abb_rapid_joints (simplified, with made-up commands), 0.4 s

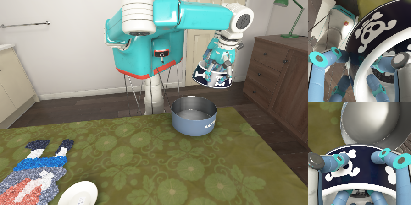R joints 101 48 -88 84 -60 86 70, 477 -155 978, -22 10 -97, -93 28 24, 26, tips 0 -27 122, 30 0 123, 0 12 122, -11 0 123. L joints 98 19 -70 76 -75 91 66, 416 -51 977, -16 -9 -98, 97 -22 -14, 33, tips 0 20 120, 27 0 123, 0 -26 123, -22 0 122. Torso joints 393. Camera 693 -745 1235, -58 63 -52, 76 65 -7
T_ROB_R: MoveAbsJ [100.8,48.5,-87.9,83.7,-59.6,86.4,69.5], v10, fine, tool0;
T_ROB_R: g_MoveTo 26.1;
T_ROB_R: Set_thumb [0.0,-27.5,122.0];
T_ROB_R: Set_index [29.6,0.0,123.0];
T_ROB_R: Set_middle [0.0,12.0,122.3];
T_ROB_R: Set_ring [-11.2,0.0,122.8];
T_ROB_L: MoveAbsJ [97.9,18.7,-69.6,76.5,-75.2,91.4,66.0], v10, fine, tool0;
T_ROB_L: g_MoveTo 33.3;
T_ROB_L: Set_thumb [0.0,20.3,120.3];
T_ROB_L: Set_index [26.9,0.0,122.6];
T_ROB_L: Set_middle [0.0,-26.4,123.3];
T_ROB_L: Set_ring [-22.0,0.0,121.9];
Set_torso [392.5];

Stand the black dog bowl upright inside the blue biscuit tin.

T_ROB_R: MoveAbsJ [100.7,48.6,-87.8,83.7,-59.5,86.3,69.5], v10, fine, tool0;
T_ROB_R: g_MoveTo 11.5;
T_ROB_R: Set_thumb [0.0,-9.5,115.0];
T_ROB_R: Set_index [0.6,0.0,110.1];
T_ROB_R: Set_middle [0.0,-11.1,106.3];
T_ROB_R: Set_ring [14.8,0.0,104.8];
T_ROB_L: MoveAbsJ [97.8,18.9,-69.5,76.9,-75.3,91.1,66.1], v10, fine, tool0;
T_ROB_L: g_MoveTo 55.0;
T_ROB_L: Set_thumb [0.0,34.1,123.8];
T_ROB_L: Set_index [34.6,0.0,122.6];
T_ROB_L: Set_middle [0.0,-33.8,123.6];
T_ROB_L: Set_ring [-35.8,0.0,122.9];
